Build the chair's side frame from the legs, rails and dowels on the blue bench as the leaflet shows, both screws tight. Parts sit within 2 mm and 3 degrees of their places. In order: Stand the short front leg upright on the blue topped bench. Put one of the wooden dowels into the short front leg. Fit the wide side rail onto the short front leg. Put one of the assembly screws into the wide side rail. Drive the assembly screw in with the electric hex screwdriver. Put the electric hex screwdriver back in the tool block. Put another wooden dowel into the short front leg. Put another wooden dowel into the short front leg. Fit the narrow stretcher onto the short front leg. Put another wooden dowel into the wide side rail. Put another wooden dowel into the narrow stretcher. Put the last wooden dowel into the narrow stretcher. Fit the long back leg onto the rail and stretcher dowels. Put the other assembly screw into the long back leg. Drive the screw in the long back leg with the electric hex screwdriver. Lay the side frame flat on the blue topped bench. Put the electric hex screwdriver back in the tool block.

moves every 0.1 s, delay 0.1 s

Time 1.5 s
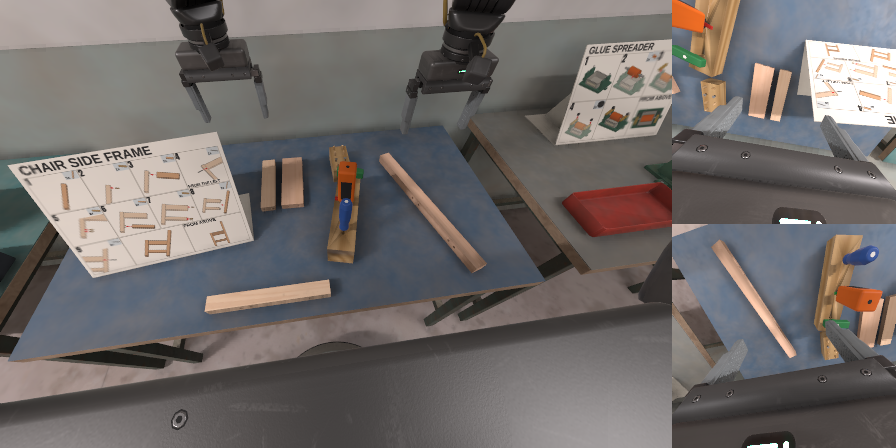C556 R548573362500600500401500486110e594493320 L446573372500600500401500486110e425498312

hold
R500497500 L500497500
R500490500e500491500 L500490500e500491500
R500481500e500482500 L500481500e500481500
R500475499e500476500 L500475499e500475500
R500475499e500476500 L500475499e500476500
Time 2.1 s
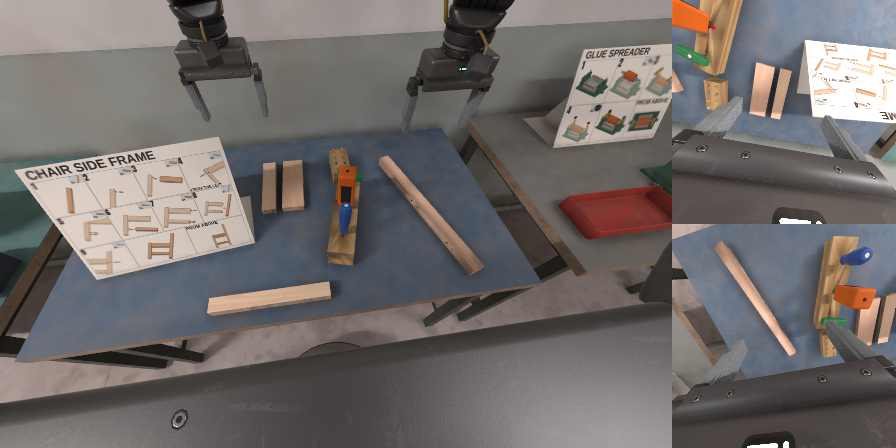C556 R548572362500600500401500486110e594494320 L446573372500600500401500486110e425499311

R500479499e500478501 L500479499e499478501
R500487500e500485501 L500487500e499485501
hold
hold
hold
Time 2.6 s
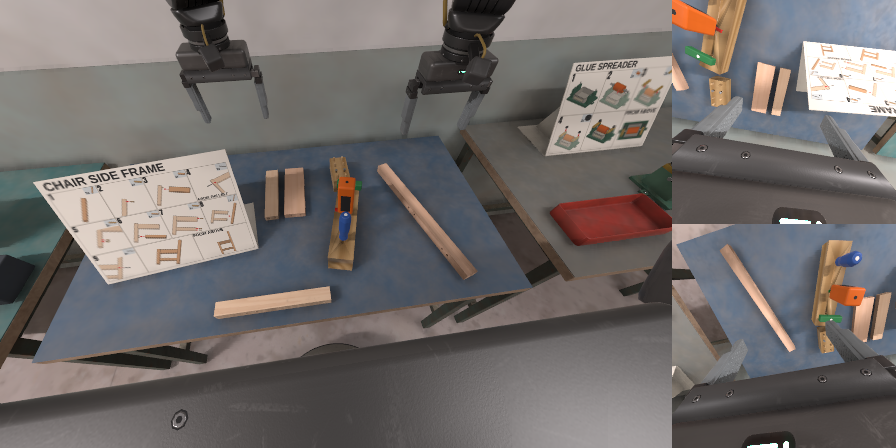C556 R548573362500600500401500486110e594493321 L446573372500600500401500486110e425498312

R500499500
hold
R499499500500499500460 L500500499500501500460
R493499499500494500460 L501503494500503500460
R485498497500487500460 L504508485500507500460
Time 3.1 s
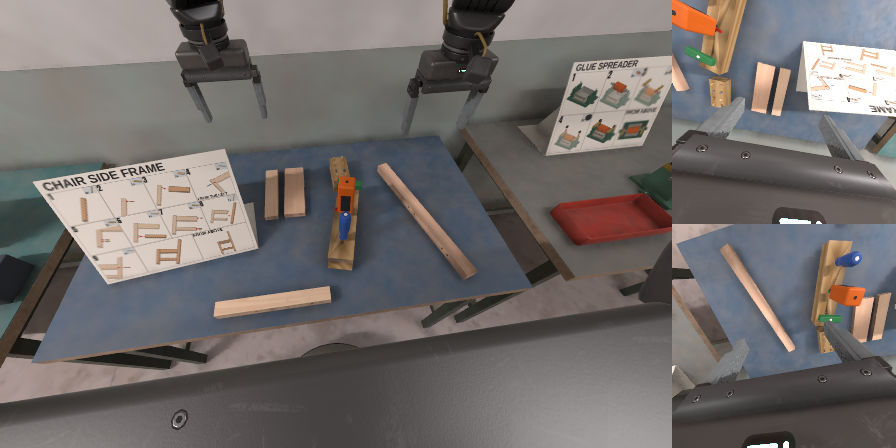C556 R548572362500600500401500485098e594493321 L446573372500600500401500487097e425498312

R468499493500473500460 L507519469500515500464
R452501490500460500460 L510531454500523500500
R441508488500451500460e457494508 L512540446500528499500e464505494
R439515488500448500470e453496509 L512545445500530499500e473508498
R442522488500447500500e453501509 L513549447499530499500e482513503
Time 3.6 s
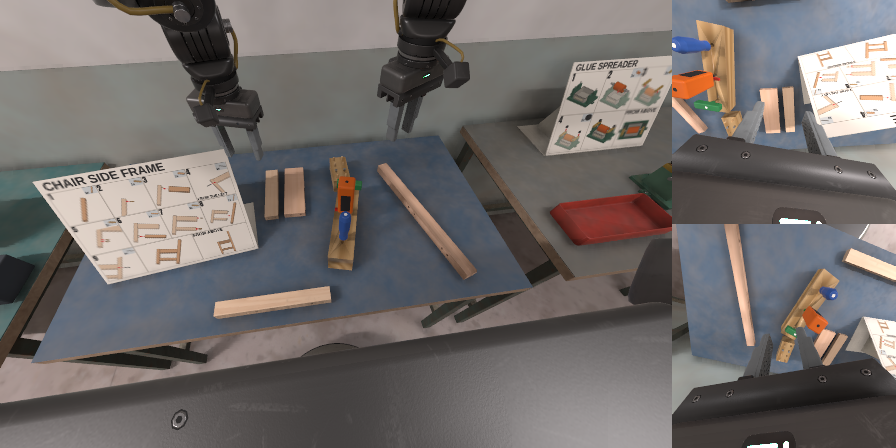C556 R527574358500600500428500431026e581491323 L451587353500600501402500521054e412499309

R445526489500448501500e453506510 L514550449499530500500
R446530490500448501500e452510509 L514552450499531500500
R447533490500448501500e451513508 L513552451500531500500
R451536490500448500500e452516506 L512554452500530499500
R457536491501452500500e456517504 L511554453499530499500
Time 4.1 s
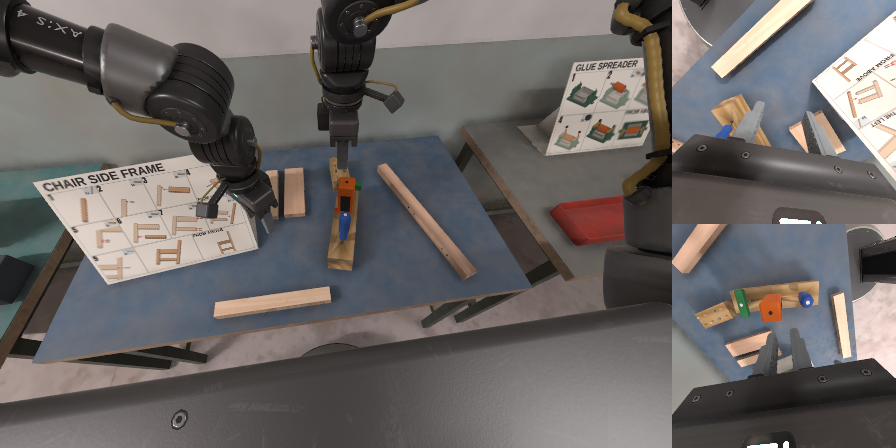C556 R500589352500600499511499401018e556494327 L458613328500600501427499568054e408508313

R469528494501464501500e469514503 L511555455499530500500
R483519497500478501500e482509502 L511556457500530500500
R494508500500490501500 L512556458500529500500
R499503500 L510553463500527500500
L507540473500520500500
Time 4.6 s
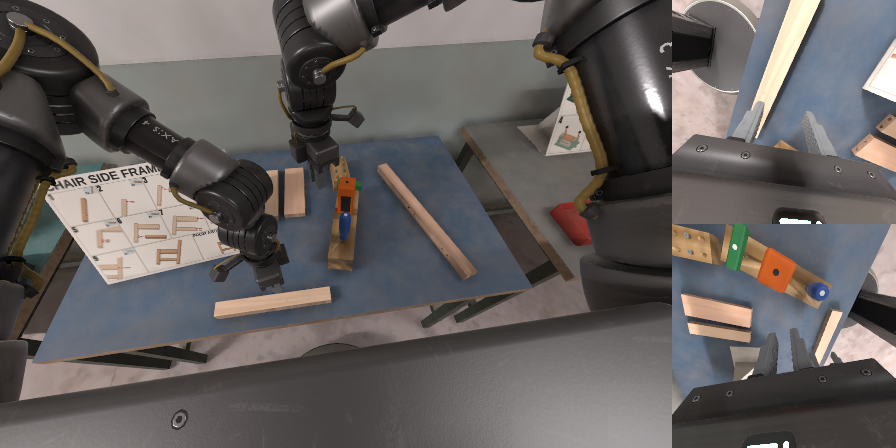C556 R488600350500600500554500416018e542500329 L463642306500600500470500595054e419530324

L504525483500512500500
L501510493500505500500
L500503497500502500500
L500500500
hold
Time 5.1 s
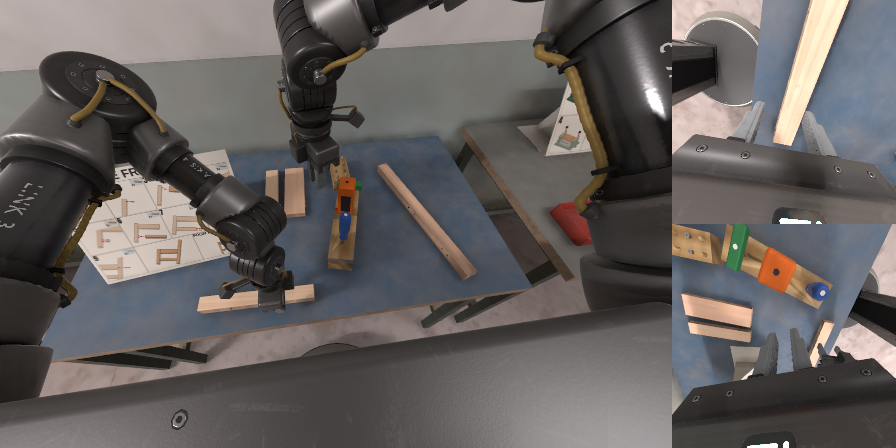C556 R489600350500600500554500416018e542500329 L465651300500600500485500599054e425543326

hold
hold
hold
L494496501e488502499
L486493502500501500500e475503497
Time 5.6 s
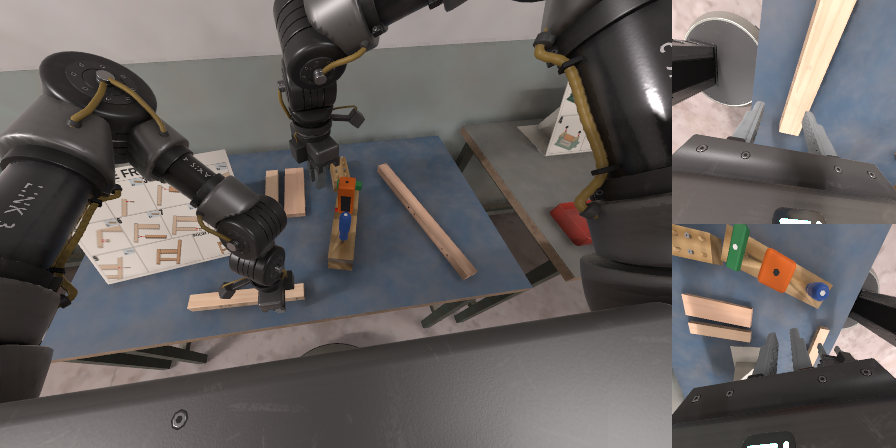C556 R489600350500600500553500415018e542500329 L465651300500600500485500599054e425543326

L469494504500502500500e455502492
L457498505500502500500e443505487
L462502505500502499500e447510486
L476505504e465512490
L489506501e484509495
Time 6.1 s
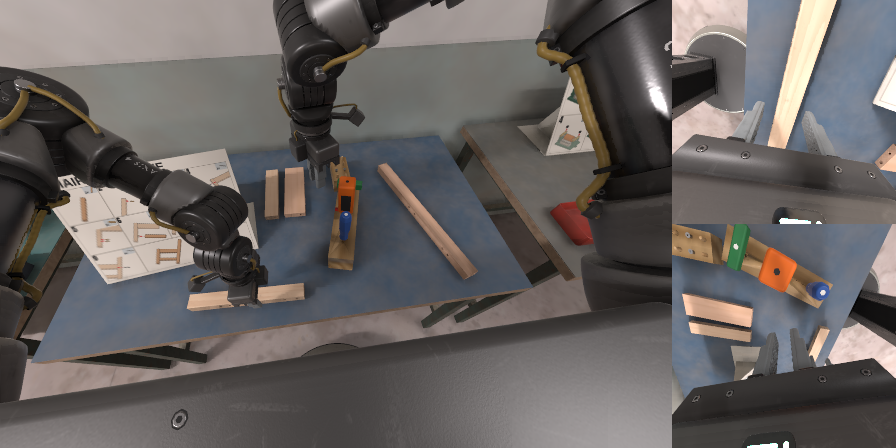C556 R489599350500600500553500415018e543500329 L450649302501600500488500599054e404545322

Le496503499
L500500500500500501500
hold
hold
L499507501
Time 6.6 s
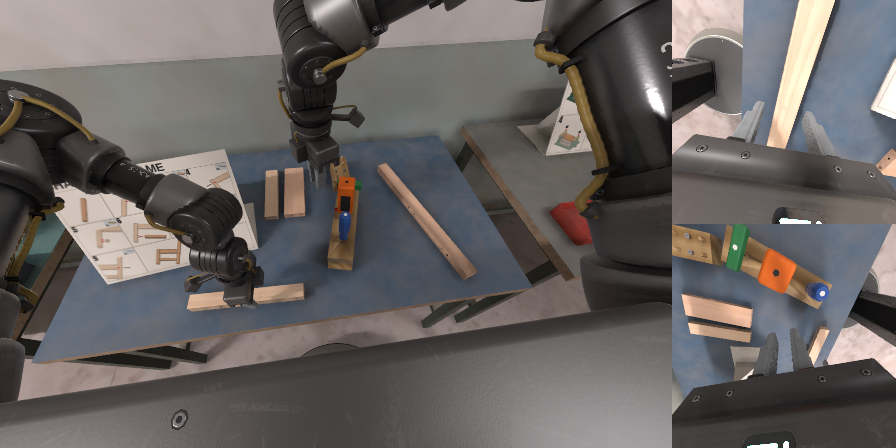C556 R489599350500600500553500415018e542500329 L448650302500600500489500599054e400547320

L498515503
L498524504500501500500
L498528504e494529496
L499525502e492532494
L499517500e493525494
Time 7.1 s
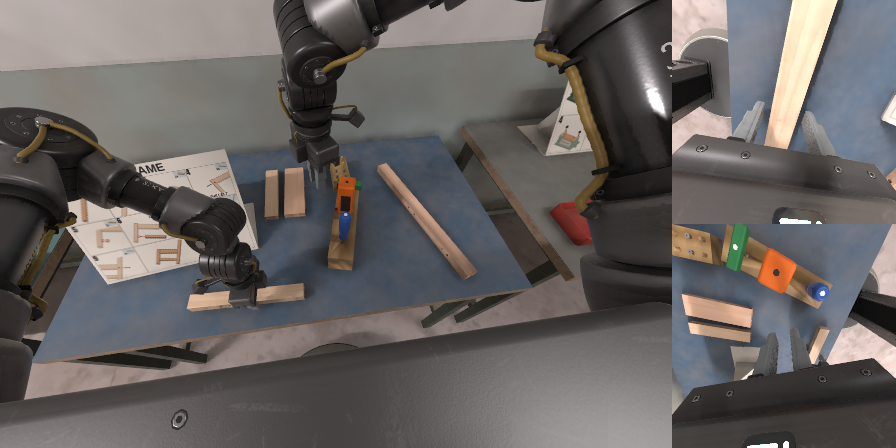C556 R489600350500600500553500415018e542500329 L447660304500600500489500599054e398555320

L500508500
L500503500
hold
L500500499500500500460
L500499500500500500460
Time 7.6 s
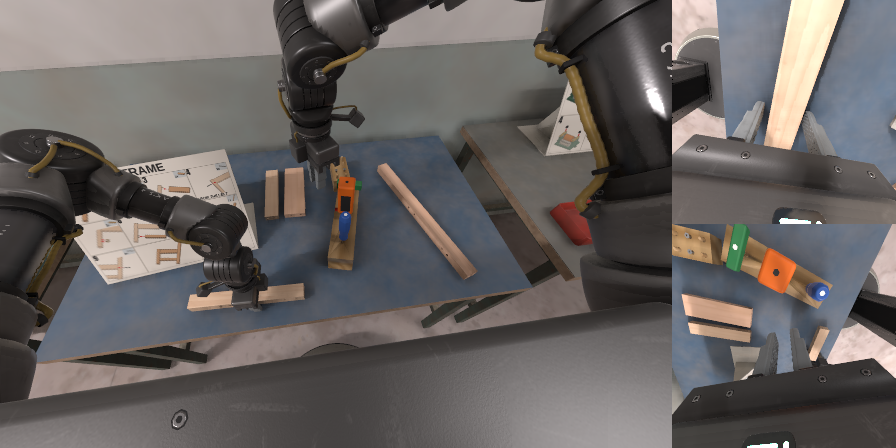C556 R489600350500600500553500415018e542500329 L446663304500600500489500599054e396562318

L500499500500500500460
L501500500500500500460
L501500500500500500464
hold
L500500500
hold
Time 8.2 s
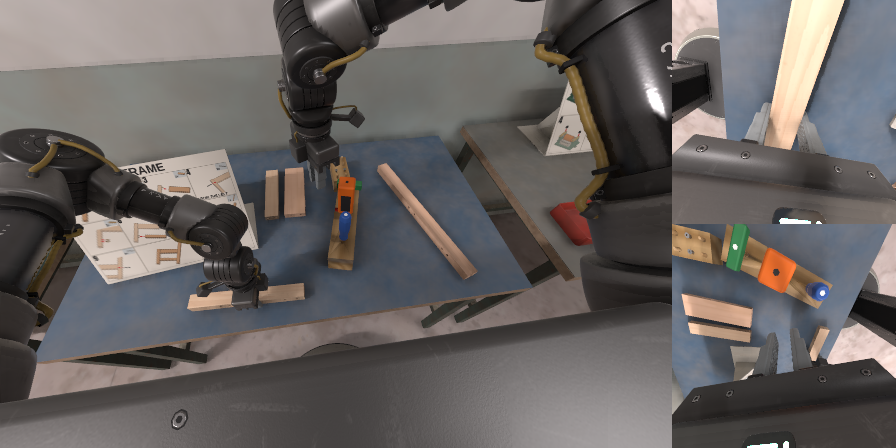C556 R489600350500600500553500415018e542500329 L447663304500600500489500599035e396562318

hold
R505495500 L500496500
R513491501 L500491500
R529487504 L502478501499498499500
R545487506 L504466503497494496500
R554496507 L508453508494488492500
R553508506 L511445512490482488500
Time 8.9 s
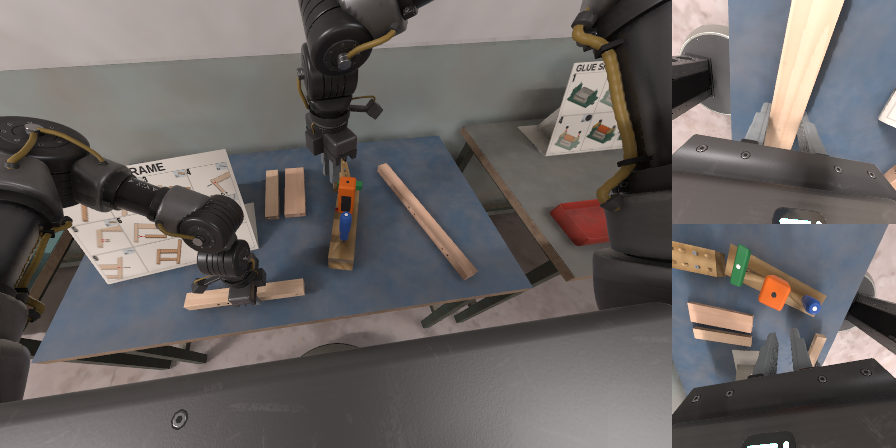C556 R499595351500600500553500415018e552497328 L448656304503600498486502599035e395556318

R538513504e534511508 L514441515487478486500e467461480
R522512503e520511507 L515440518484477485500e470465479
R509507501e508507504 L517439520482477485500e476471481
L518440522481477486500
L519440523480478487500
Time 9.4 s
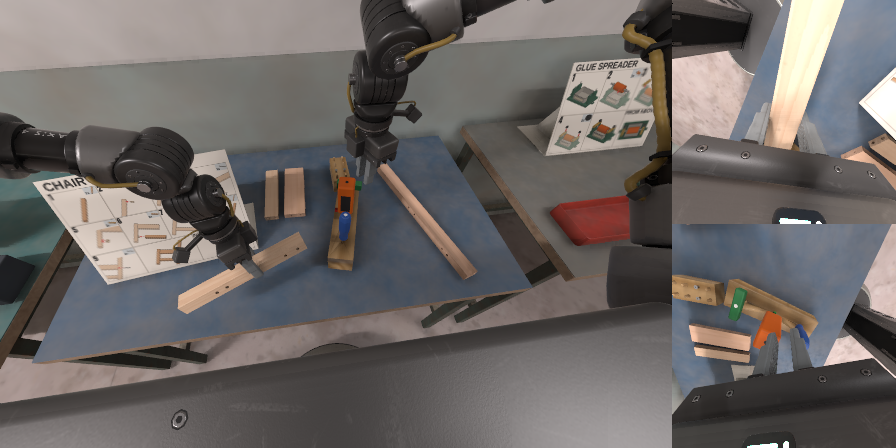C556 R516600353500600500553500416018e567500331 L454627312528594482456530584035e379538309

L520441525479479488500
L520445527478480490500
L520451528479482491500
L517465522484487493500
L511479515490492495500e507500504
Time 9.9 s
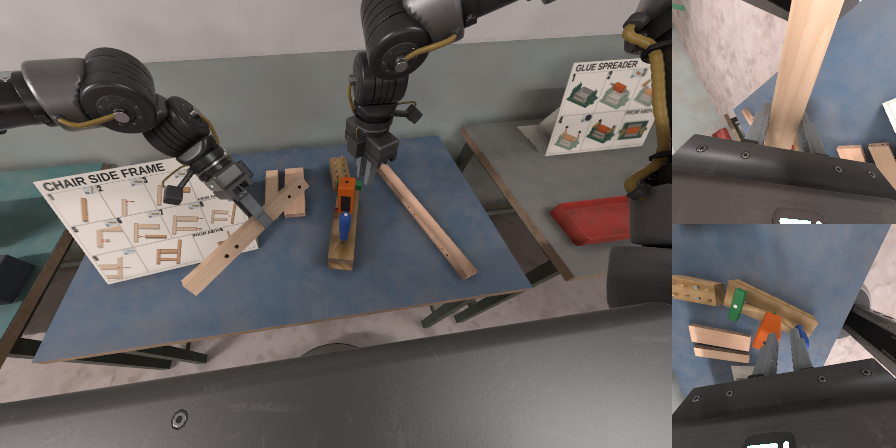C556 R516600353500600500553500415018e567500331 L464599324555576466440564547035e377534306

L505492507e504498502
hold
L500499499500500500500
L500500499
hold
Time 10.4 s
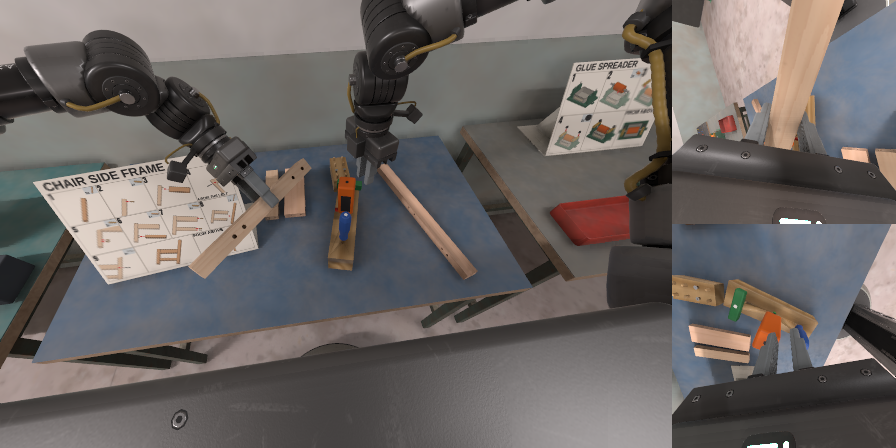C556 R516600353500600500553500415018e567500331 L467594329560571463440571537035e379533307

B500500497
B499500487
B498500472
L502499500 B497500458
R504500500 B496500447
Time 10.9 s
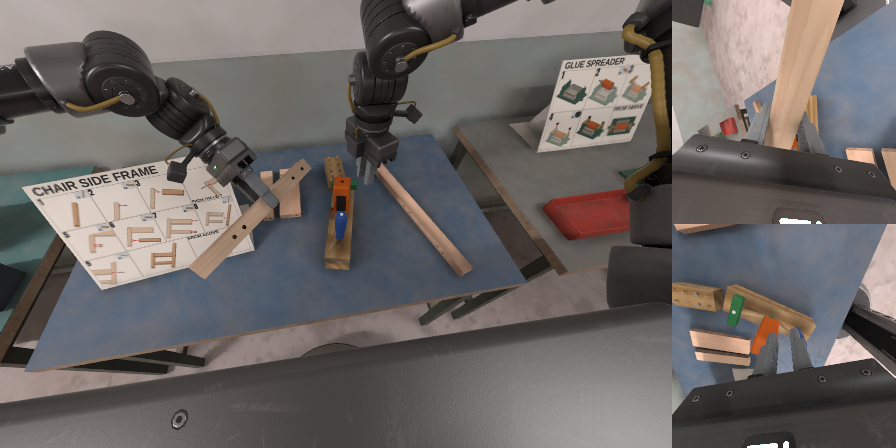C556 R516600353500600500553500415018e568500331 L467594328561571463440571537035e380533307

L503499500 B495500438
B495500432
B495500428
B494500427
B494500430
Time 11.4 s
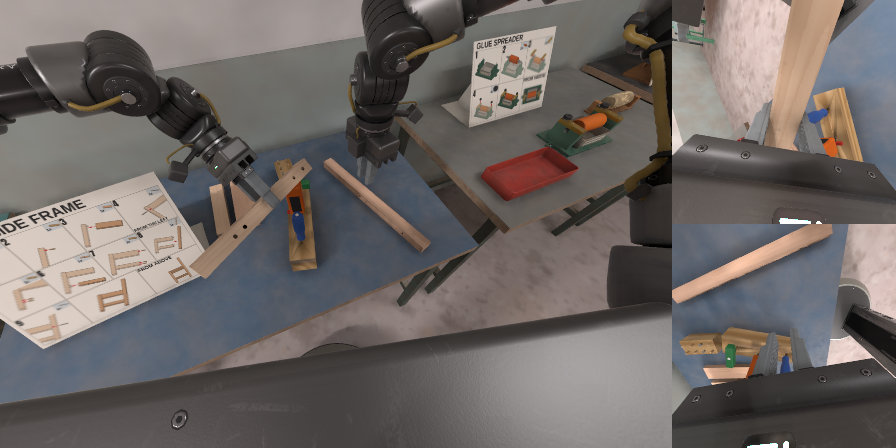C556 R516600353500600500553500415018e567500331 L467594329560571463440571537035e379533307

B495500435
B496500443
B497500453
B497500465
L498499500 B498500479
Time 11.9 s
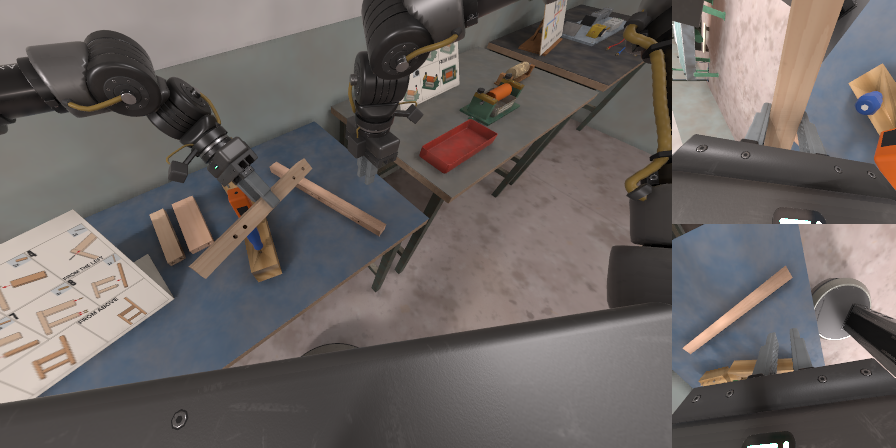C556 R516600353500600500553500415018e567500331 L467594329560571463440571537035e379533308

R498499499 L498499499 B501500493
B509500506
B521500516
R498502503 L498501503 B533501525
B544501533
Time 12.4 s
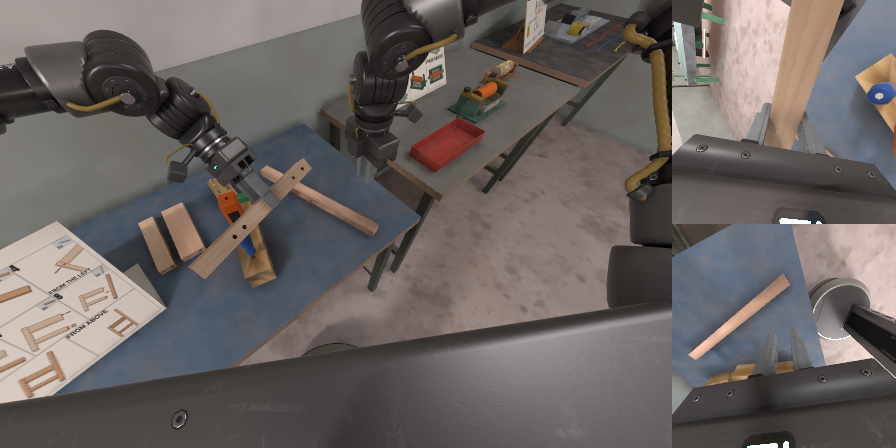C555 R516599354500600500553501415018e567500333 L466593329560571464440570538035e378533309

R498502503 L498501503 B554502538
L498500501499500500500 B559502541
B561503543
B562503543
B560502540
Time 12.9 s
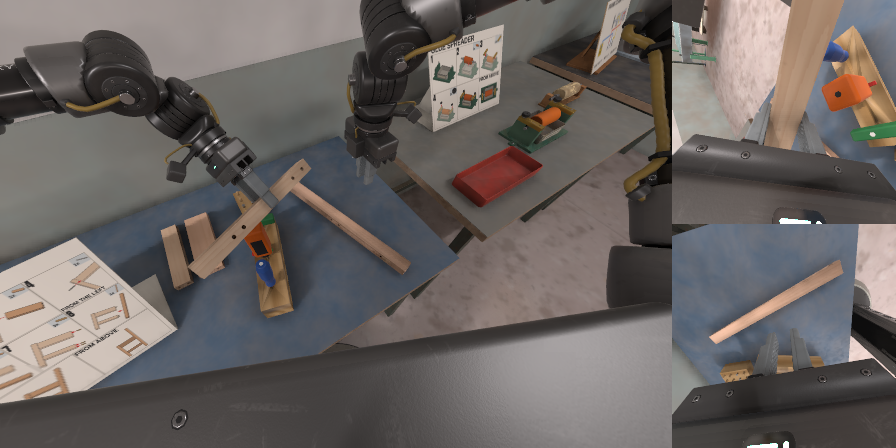C556 R515600353500600500553500415018e567500331 L466594328560571463440571537035e379533307

B553502534
B544502531
B534501524
B522501513
R502498497 L502498497 B510500505
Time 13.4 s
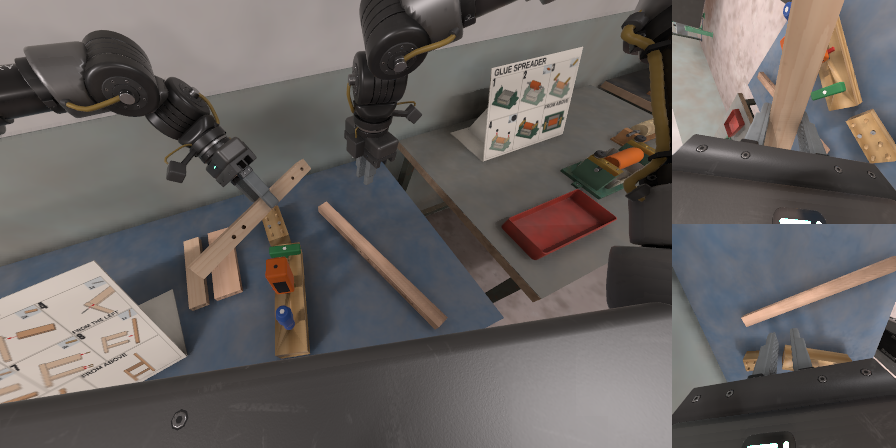C556 R516600353500600499553499415018e567500330 L466594328560570463440571536035e379533306

hold
hold
hold
R499500500
hold
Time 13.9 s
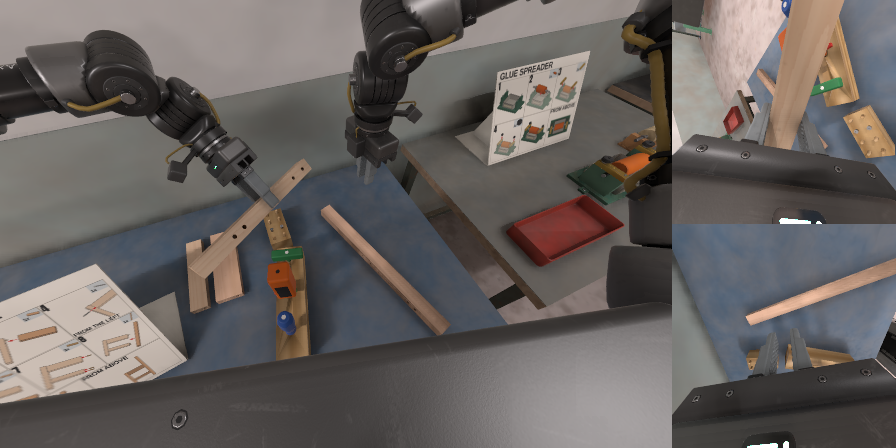C556 R516599354500600500553500415018e566500332 L466594329560571463439570537035e379533308

hold
hold
hold
hold
hold
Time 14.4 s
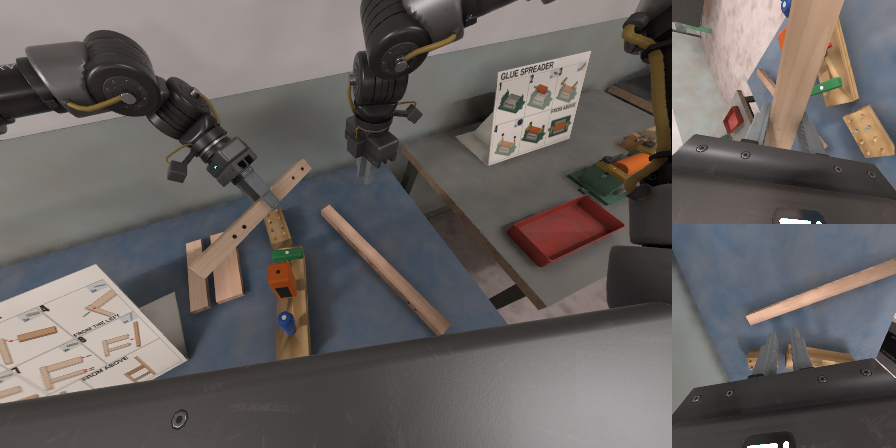C556 R516600353500600500553500415018e567500331 L467594329560571463440571537035e379533308

R495495496501498502532
R488489491504496505500
R475479479508493511500
R462472468512489516500
R452472459515487519500e506483487
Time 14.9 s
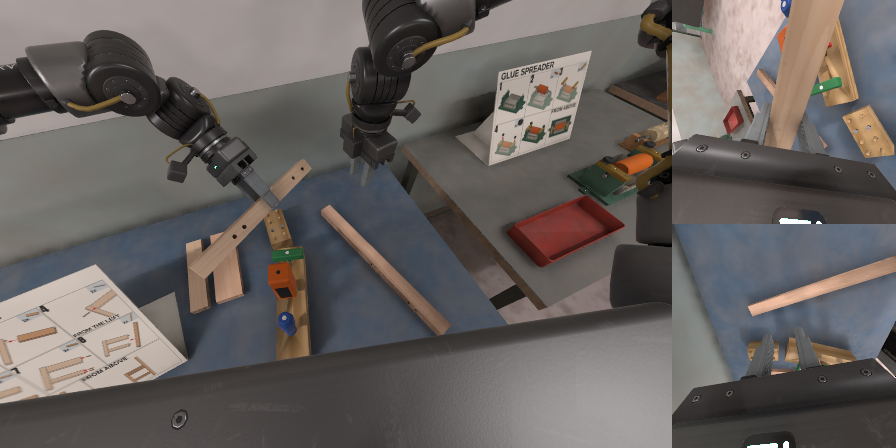C556 R511596350493600505557508419036e570497329 L467594328560571463440571537035e379533307

R446476455517486519500e493484489
R443483454518486519500e477488493
R441488456518486518500e461491494
R440495461519487517500e444496495
R441500466518489516500e434501493
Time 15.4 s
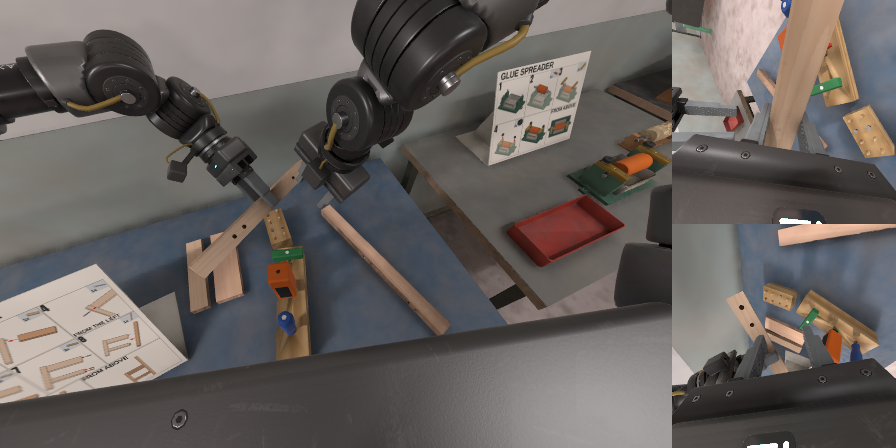C556 R484585328459587527565549442050e562490324 L467594329560571463440571537035e379533308

R455503476514492512500e444505494
R472503487509495508500e464506496
R488502496e483504499
Re494502500
hold
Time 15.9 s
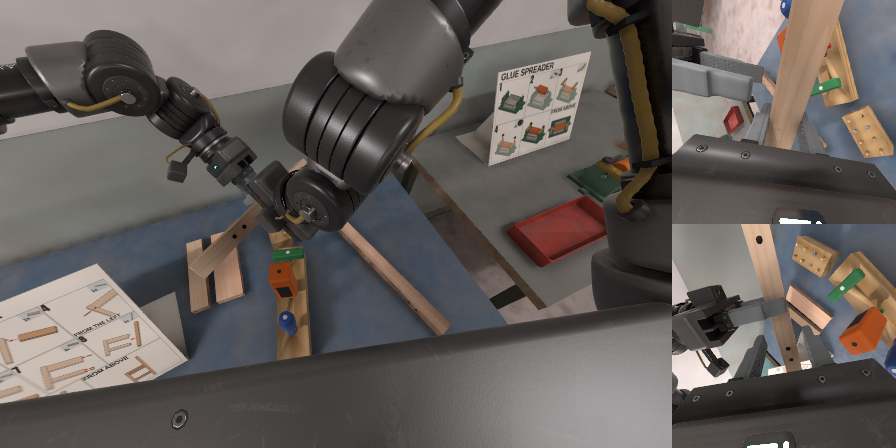C556 R465586318440571537560570462050e540491322 L467594329560571463440571537035e379533308

R500500500
hold
hold
R497504502
R493509504500499501500
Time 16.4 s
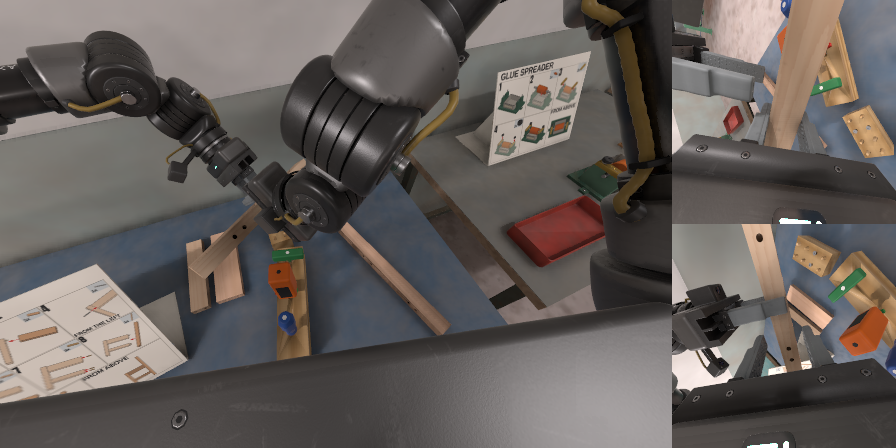C556 R465586318440571537560570462050e540491322 L467594329560571463440571537035e379533308

R488514506
R486516508
R487514507
R491510505
R495505502
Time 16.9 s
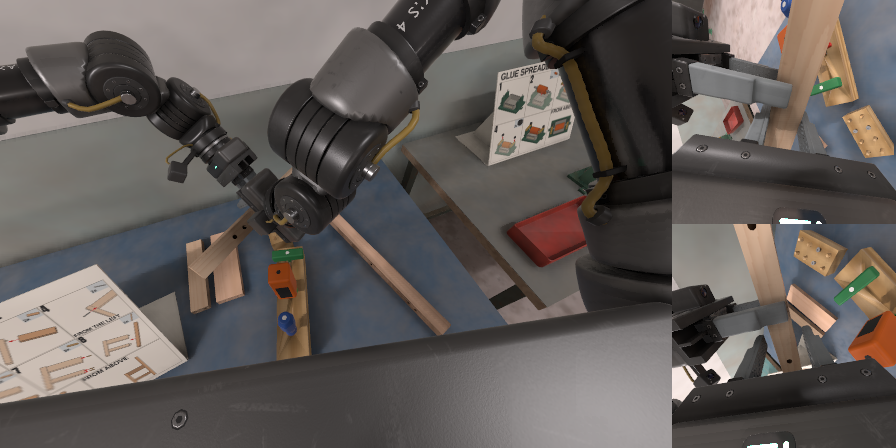C556 R460592321439571537560571463050e536500326 L467594328560571463440571537035e379533307

hold
hold
R501500499500500500460
R500500499500500500460
R500500500500500500460
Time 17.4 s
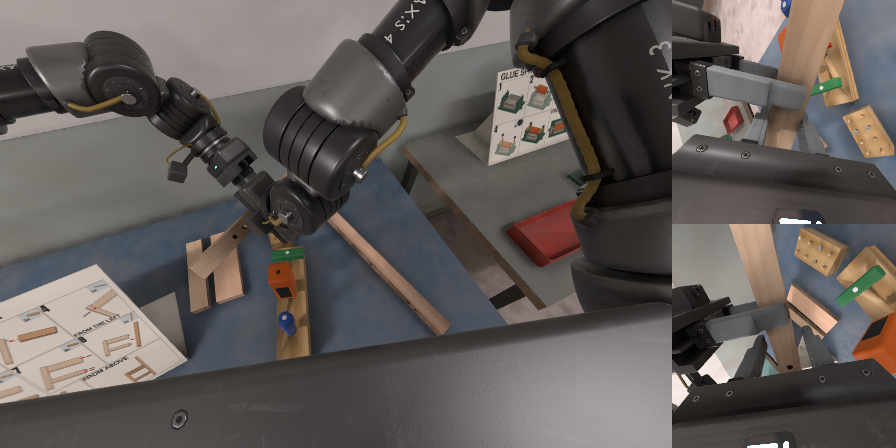C556 R458594322439570537560571463050e535501327 L467594329560571463440571537035e379533307

R500500500500500500460
R501500500500500500470
hold
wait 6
L500500500500500500521
hold
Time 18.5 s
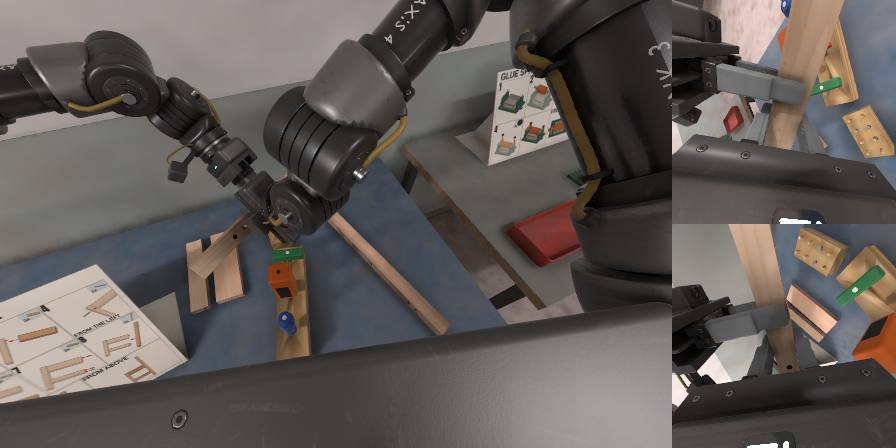C556 R458594322439571537560571463027e535501327 L467594329560571463440571537035e379533307

hold
hold
L499498500
L496495502
L490489506
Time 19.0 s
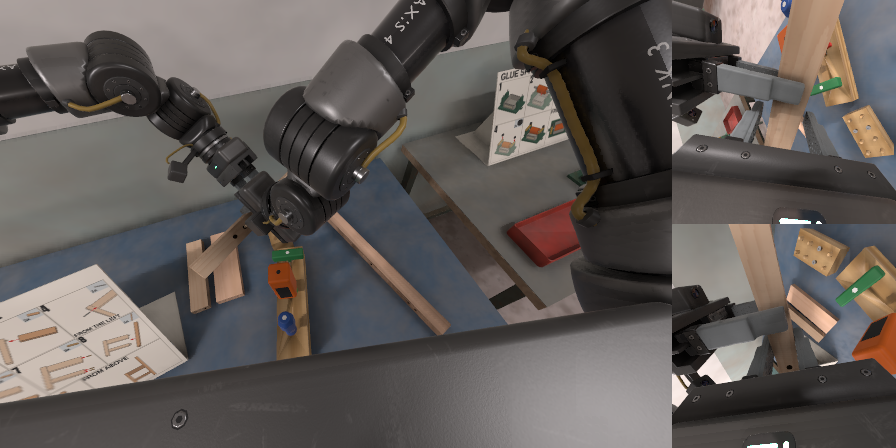C556 R458594322439571537560571463027e535502327 L466594329560571463440571537056e379533307

L483482510501501500500
L477484514504503502500
R500499499 L474496516510507504500
L476508516513510506500
L480512514512510506500
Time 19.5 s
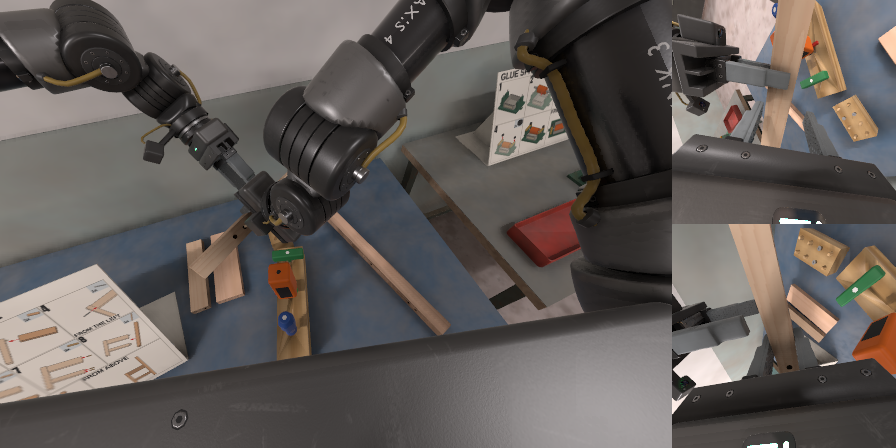C556 R458594322439571537560571463027e535502327 L458589334557574465440567544056e379526306

R502501503498502501500 L485511510509508505500
R504504507495505501500 L490509506506505503500
R508512516489511500500 L494508503505504502500
R512523527481519500500e519517515 L496507503504503502500
R516534535474527499500 L497507503504503503500
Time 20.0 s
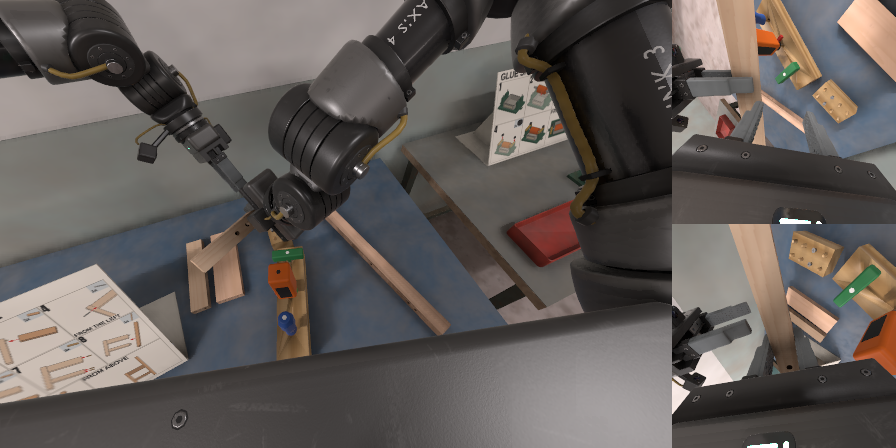C556 R460596325442573536556568453027e538504330 L450594339548583470442555560056e382522306

R518540537472531499500 L497507504503503503500
R519543535473534498500 L496507503503504502500
R518545533475535497500 L495507503504504502500
R516546531477536495500e497535511 L495506502504503502500
R516547530479536494500e492535508 L495506502504503502500
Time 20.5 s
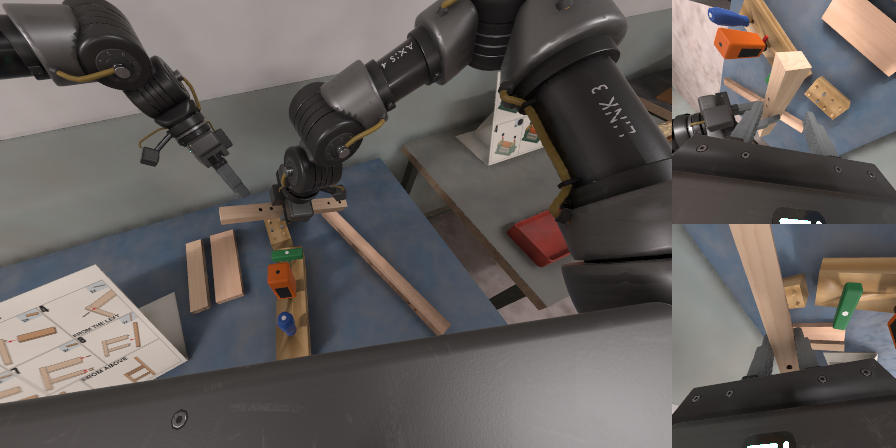C556 R468616342460588524518534408027e545520338 L448597340543586472444549567056e383521307

R516548528481537493500e488538506 L495507502504503502500
R515548527482538492500e484541504 L495507503504504502500e503496500
R515548526484539491500e480543501 L494510505505506503500
R514549524487539490500e474546497 L491516506507509505500
R513548521489536490500e471546493 L486526508511513508497
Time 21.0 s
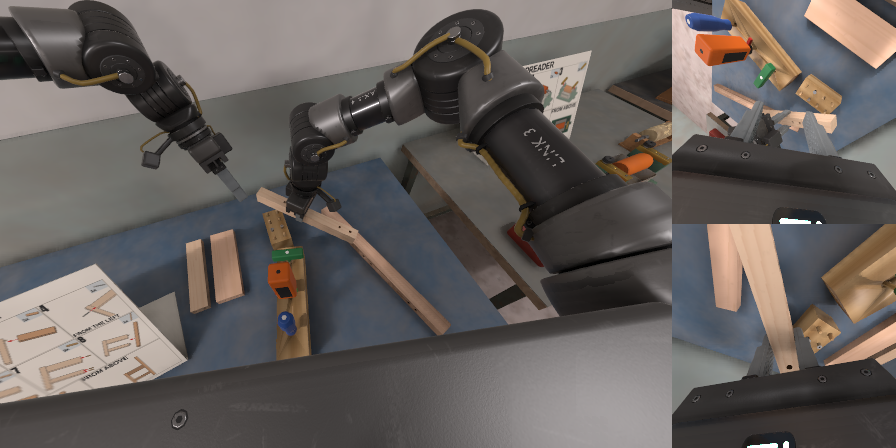C556 R475640356484598510457502410027e539540341 L446601342537590476447542574056e384520307

R510542517492531491500 L482535511514517511500
R506533512495522493500 L479544513517522514500
R503522506498511496500e486527491 L477551515518526517500
R501513502 L480546513516524516500e516517514
R501507500 L487533509511517513500e511518511
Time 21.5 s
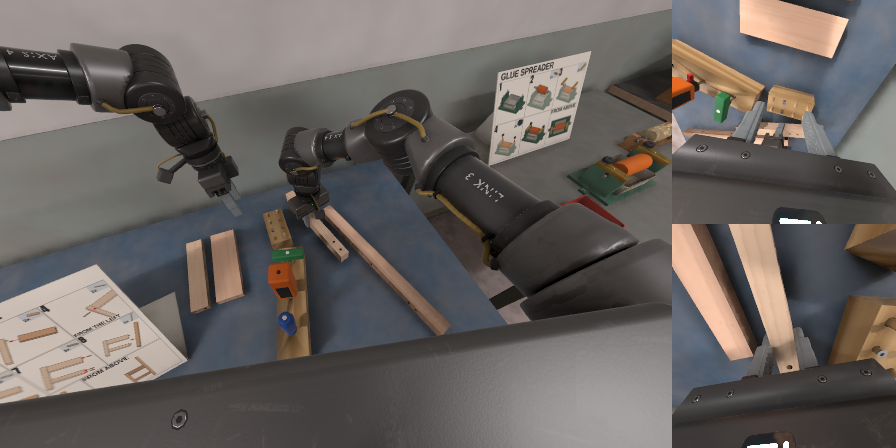C556 R480660364501600500421500438027e526560337 L437620348513599491470513594053e391522312

L493517504506509507500
R500501500
L499501500501501501500
hold
hold
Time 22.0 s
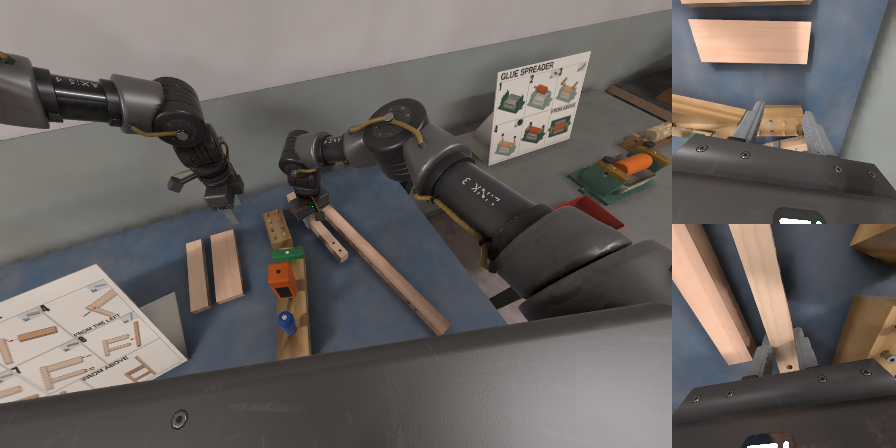C556 R480662364501600500421501438027e526562337 L433629350501600500485500599053e394527315

R500501500500500500518
hold
hold
hold
hold
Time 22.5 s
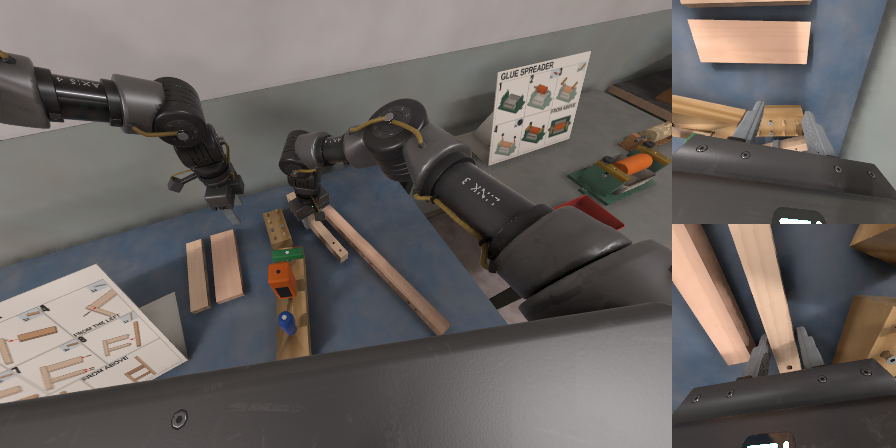C556 R480662364501600500421500438043e526562337 L433629350500600500485500599053e394527315

hold
R500499499 L499499500
R500495499 L493497499500501500500
R500489500 L484495497500504500500
R499477499500495500500 L465498492500509500500e469505484
R496467496500487500500 L448504489500513500500
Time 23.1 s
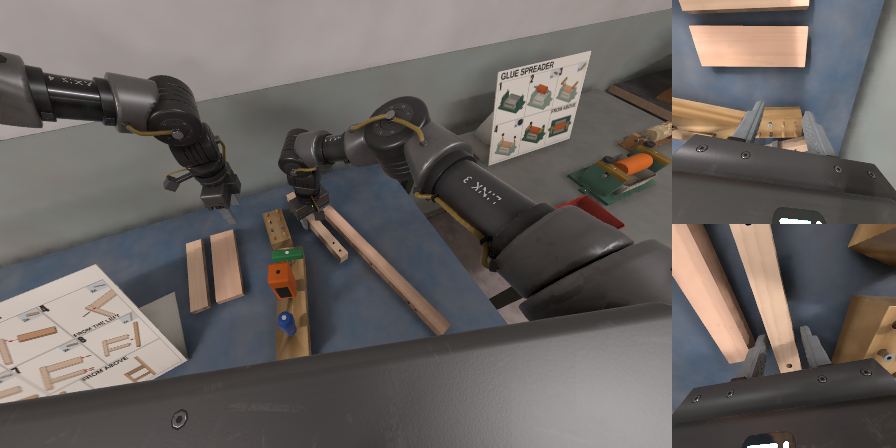C556 R480660364501600500421501438045e526560337 L430628350500600500488500599053e391526313

R490463490500471500500 L441519487500515500500e456521476
R484465484500456500472 L446530488500514500500e463526479
R480469479500447500500 L462530491500511500500e476524486
R477474477500445500500e484474492 L479521496500507500500e486517491
R475481474499443500500e481485490 L492510499e493511496
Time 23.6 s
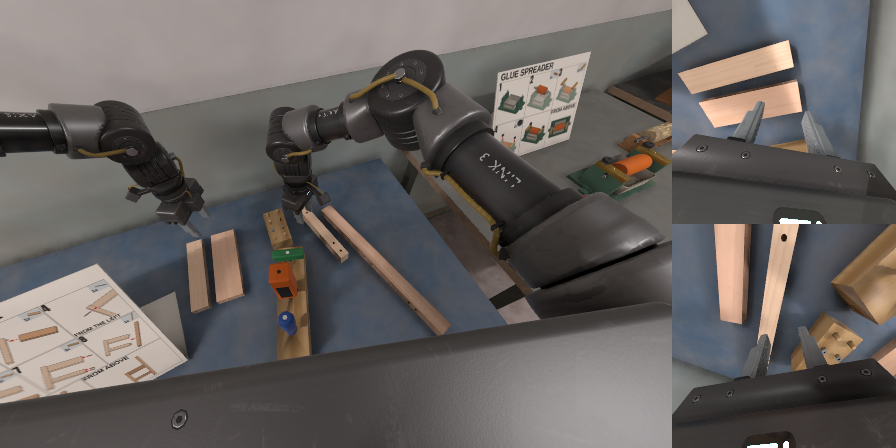C556 R475644358500600501466501406032e526545337 L406638345501600500510500600053e374536304

R474489473499445500500e481493490
R477500476500455500500e482503491 L500500500
R482509482500466500500e484509492
R490510490500481500500e489509494
R497507497500492500500
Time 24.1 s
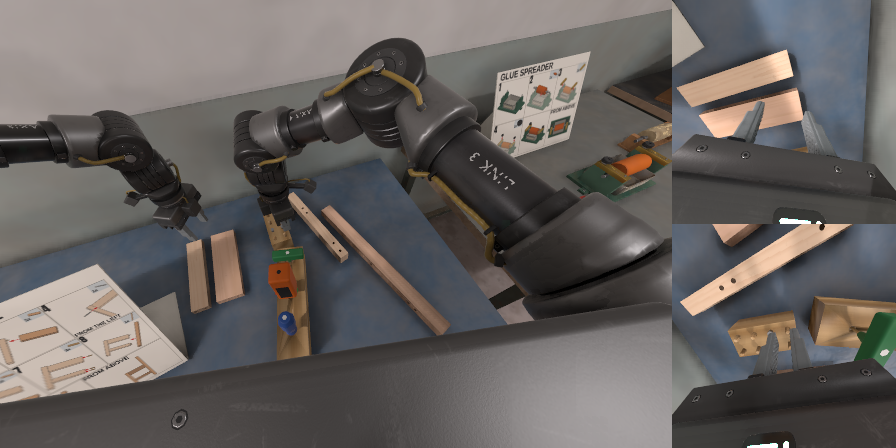C556 R463640347500600500547500412017e516543333 L403641344500600500513500599053e372539303

R500503500
hold
hold
hold
R500504500
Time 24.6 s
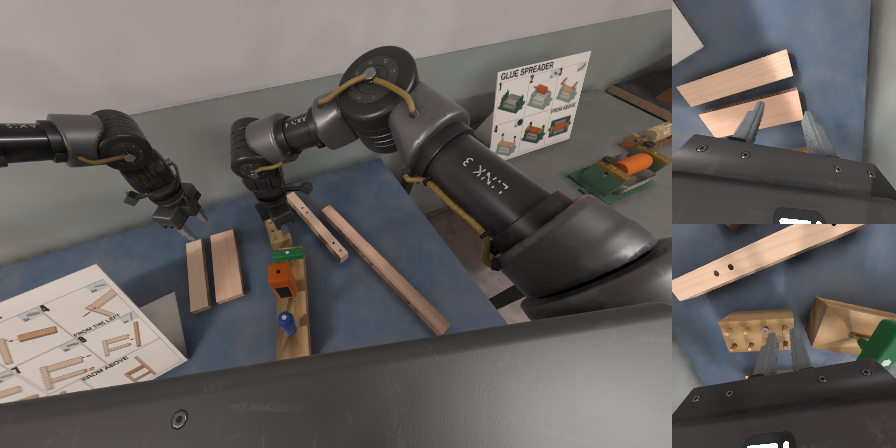C556 R462642346500600500553500415017e515543332 L403640344500600500513500599053e372538303

R500508500e500509501
R500514499e500517501
R500517499e499519501
R500515499
R500511499
